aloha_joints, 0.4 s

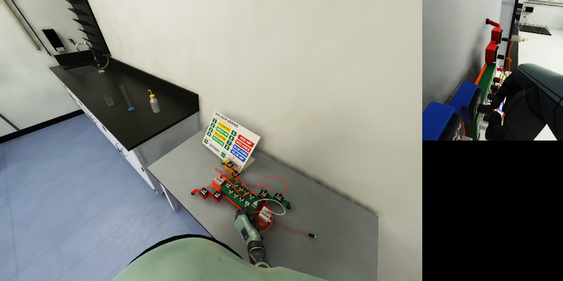R joints 98 -26 124 68 -79 -145, 253 -315 107, 41 -77 -49, 90 42 8, 0, tips 18 44 127, 24 70 130, 8 53 89, -14 48 79. Torso joints 685. Base. Head -24 44. Camera 105 -33 869, 66 -29 -69, -40 -92 0
[1.709, -0.445, 2.156, 1.183, -1.382, -2.526, 0.00, 0.018, 0.044, 0.127, 0.024, 0.070, 0.130, 0.008, 0.053, 0.089, -0.014, 0.048, 0.079, 0.685, 0.000, 0.000, 0.000, -0.415, 0.767]

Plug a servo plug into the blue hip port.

[1.764, -0.453, 2.306, 1.142, -1.512, -2.305, 0.13, 0.023, 0.032, 0.129, 0.023, 0.079, 0.130, 0.008, 0.053, 0.090, -0.014, 0.048, 0.080, 0.685, 0.000, 0.000, 0.000, -0.414, 0.767]
